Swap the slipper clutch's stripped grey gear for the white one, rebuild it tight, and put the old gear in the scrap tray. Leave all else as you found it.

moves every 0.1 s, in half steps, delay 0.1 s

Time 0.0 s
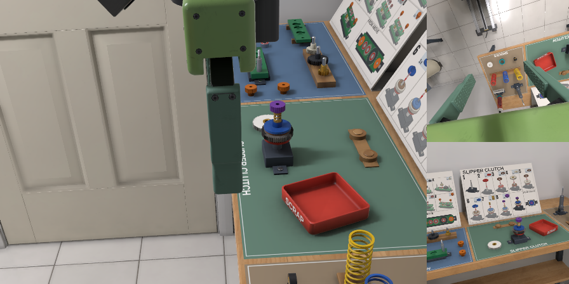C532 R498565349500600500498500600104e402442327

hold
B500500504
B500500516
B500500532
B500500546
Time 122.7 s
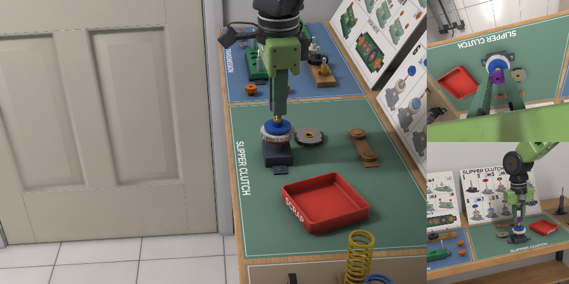C532 R520613447500600500500500600024e441486392

R500506500500582500500
R500506500500582500500
R500506500500582500500
R500506500500582500500
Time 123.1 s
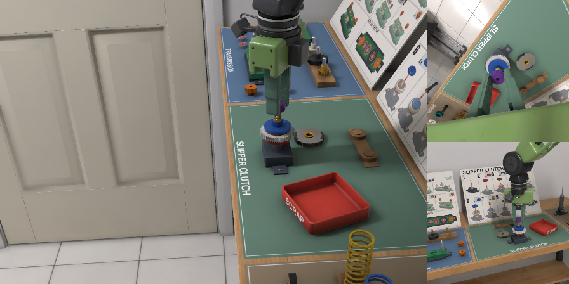C532 R520613447500600500557500582024e441486392

R500506500500582500500
R500504500500582500500
R500504500500584500500
R500504500500584500500
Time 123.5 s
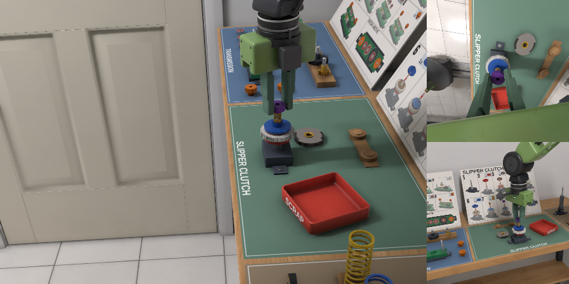C532 R520613447500600500594500534024e441486392

R500504500500584500500
R500502500500582500500
R500502500500582500500
R500502500500584500500
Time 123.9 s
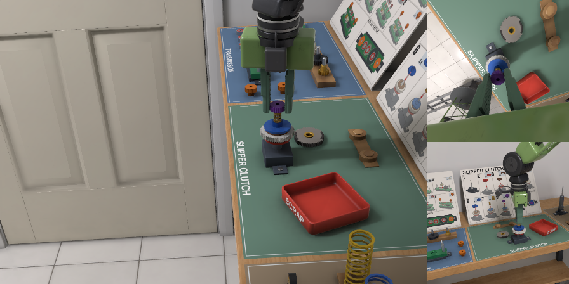C532 R520613447500600500594500466025e441486392

R500502500500582500500
R500502500500556500500
hold
hold
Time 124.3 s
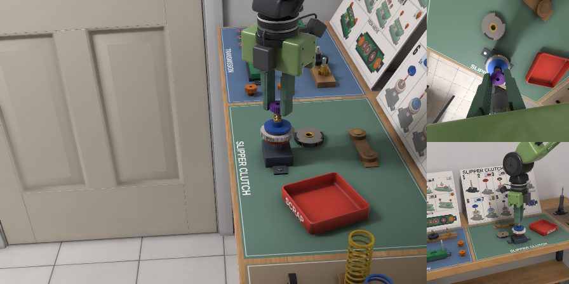C532 R520614447500600500574500432024e441486392

R500500500500502500514
hold
hold
hold
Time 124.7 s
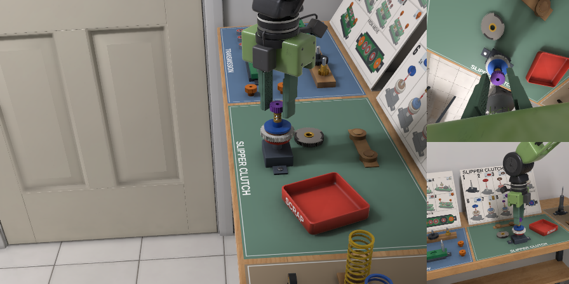C532 R520614447500600500573500432038e441486392

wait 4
R500502500
hold
hold
hold
R500474500
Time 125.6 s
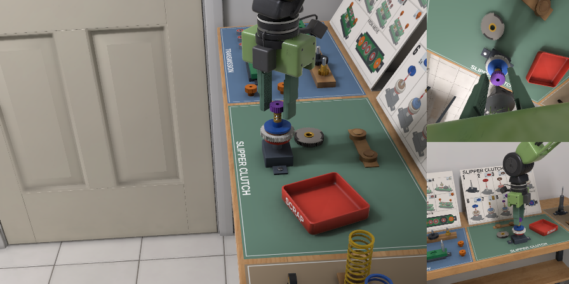C532 R520614447500600500573500432038e441486392

R504454502500500500529
R513470511
R525510521
R542546536
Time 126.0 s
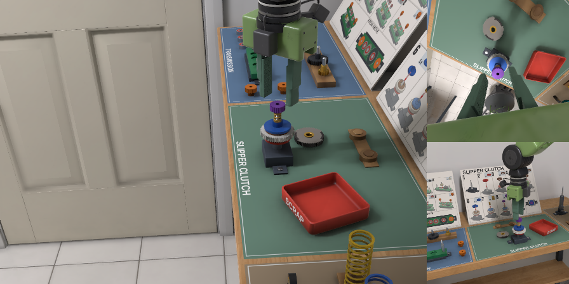C532 R521608447500600500573500432049e440484391

R552564543
R552572545
R542562536500498500500
R528544525
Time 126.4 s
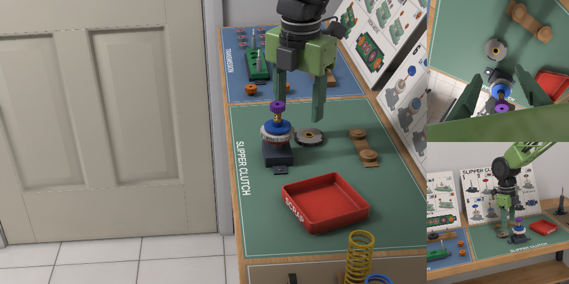C532 R531620456500600500573500432067e449499399

R519532516
R509518509
R506512505
R502508501
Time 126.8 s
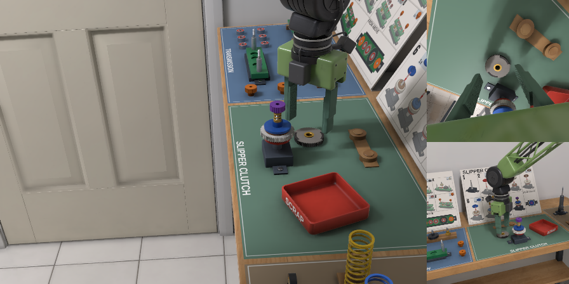C532 R536627460500600500574500433067e454507402

R502506501
hold
hold
hold
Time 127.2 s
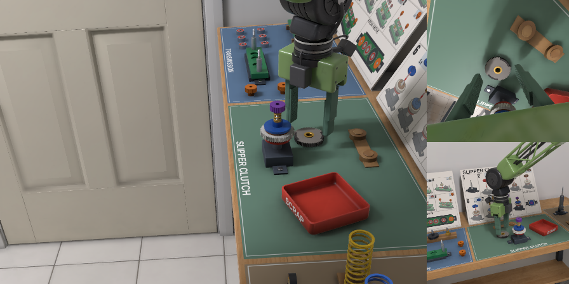C532 R536629461500600500574500433067e454508403

R500514500
R500528500
R502530501
R502520501
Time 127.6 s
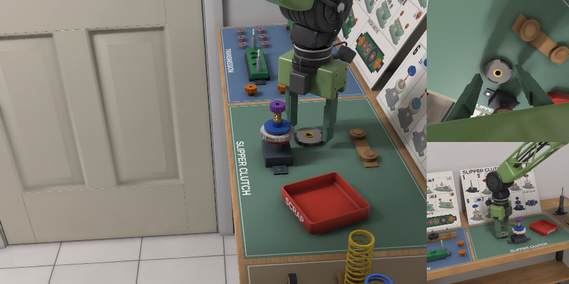C532 R536633461500600500574500433067e455509403

R500512500
R500508500
hold
hold
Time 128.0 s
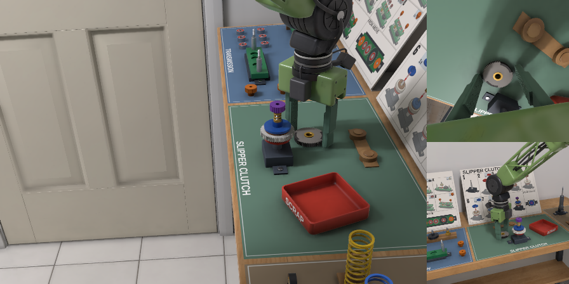C532 R536635461500600500574500433067e456511404

hold
R500500500500500500477
hold
hold
hold
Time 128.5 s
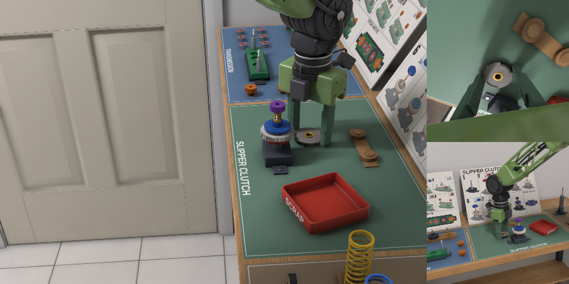C532 R536635461500600500574500433056e456511404

hold
hold
hold
hold
R500486500
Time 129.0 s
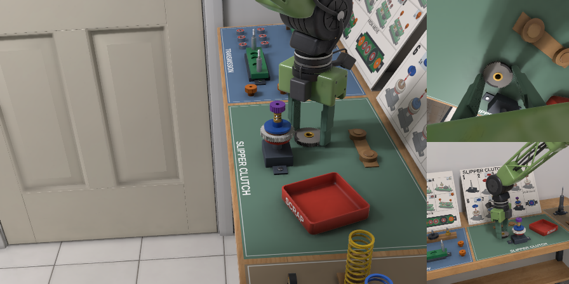C532 R536635461500600500574500433055e456511404

R500468500
R499440497500496500500
R499418493500494500500
R500404482500492500500
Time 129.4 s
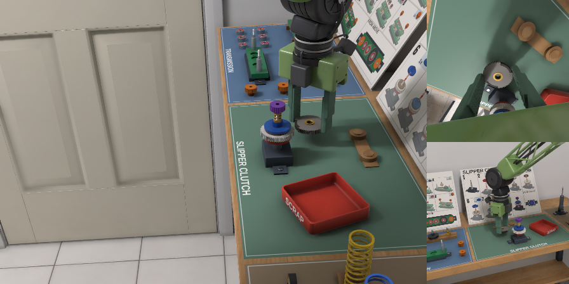C532 R536626460500600500575500434055e454508403

R499406470500488500500
R497420447500488500500
R496438427500488500500
R496472411499488502500
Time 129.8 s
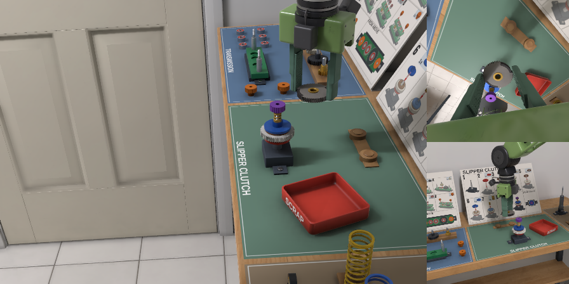C532 R536607451501600500580500440055e449496395

R495504404499488502500
R494530406500486500500
R495542409500486500500
R496554416500488500500
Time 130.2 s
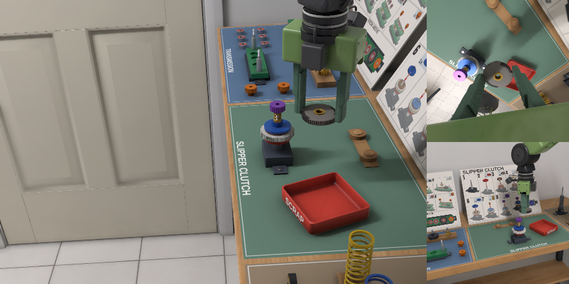C532 R535610429500600500586500450055e449486381

R496560420499488502500
R496556436497488501500
R499546453498488499500
R499534470500490500500
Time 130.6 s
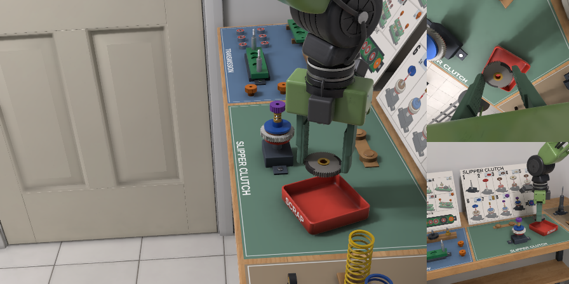C532 R534621416500600500590500457055e452487376

R498522481500494500500
R499514493
R499508497
hold
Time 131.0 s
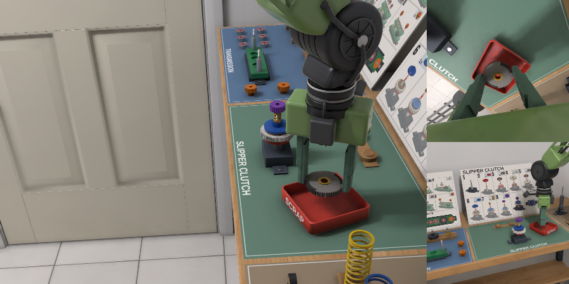C532 R534626412500600500592500460055e454488374

hold
hold
R501508494
R499518488
R500526491
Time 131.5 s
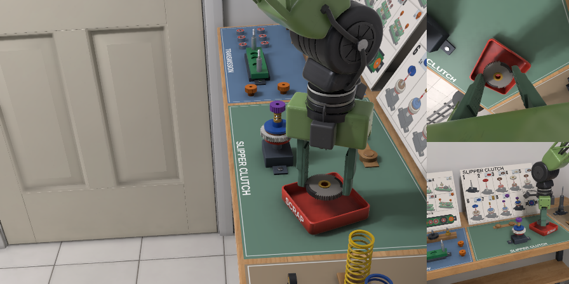C532 R534627411500600500592500460055e454489374

R502528496
R501526498
R500518500
R500510500
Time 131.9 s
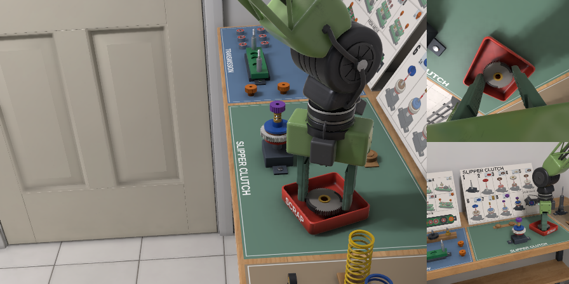C532 R534633410500600500592500460055e457491374

R500506500
hold
hold
R500502500500500500510
R500502500500500500509
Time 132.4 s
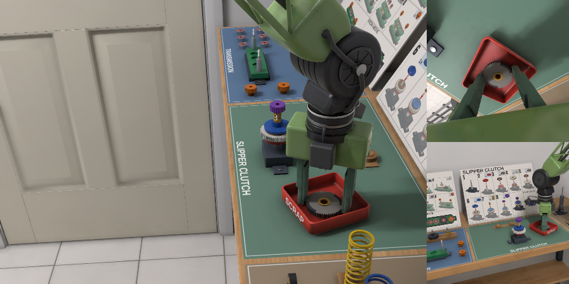C532 R534634410500600500592500460055e457492375

hold
hold
hold
hold
R500470500
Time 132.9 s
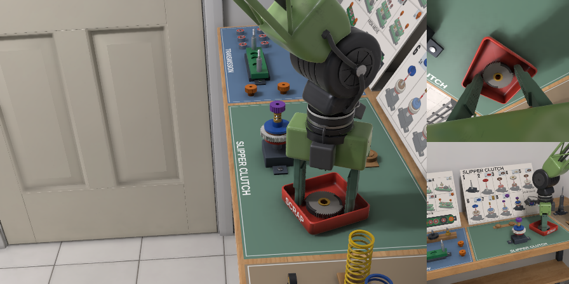C532 R534634410500600500592500460065e457492375

R500440500500500500539
R500414500
R500408500
R500400500
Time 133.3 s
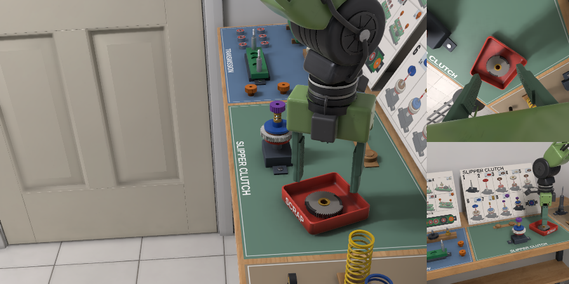C532 R535620410500600500592500460079e453487373

R500402500
R500416500
R500434500
R500458500
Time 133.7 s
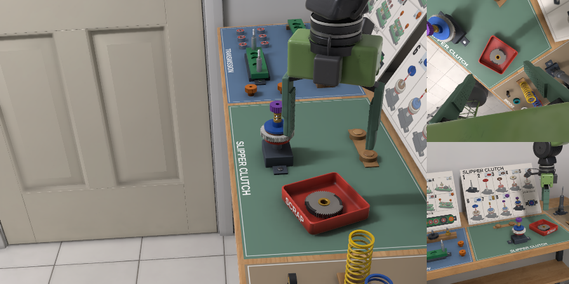C532 R534599410500600500592500460104e444477369

R500478500
R500490500
hold
hold
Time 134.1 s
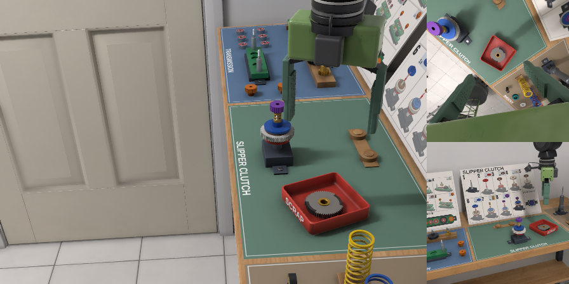C532 R534596410500600500592500460104e443475368

R500500500
hold
hold
hold
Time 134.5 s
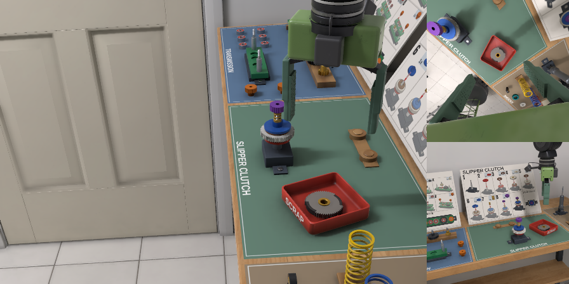C532 R534596410500600500592500460104e443475368

hold
hold
hold
hold
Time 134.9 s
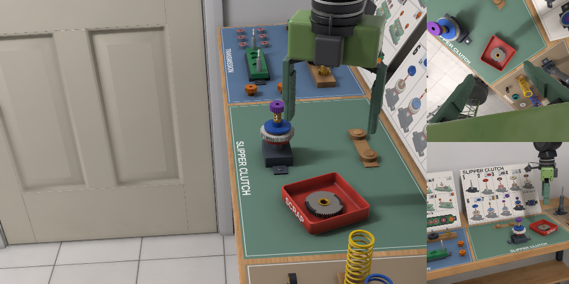C532 R534596410500600500592500460104e443475368

done
